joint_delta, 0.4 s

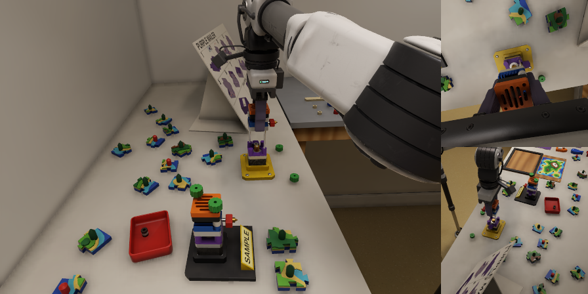R joints -13 110 80 97 69 96 -83, 628 -314 127, 2 -1 -100, -8 -100 1, 42. Torso joints 547. Base. Camera 740 219 386, -4 -86 -51, -100 8 -5

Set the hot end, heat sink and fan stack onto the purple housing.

R503496505488500501509497 B500500500
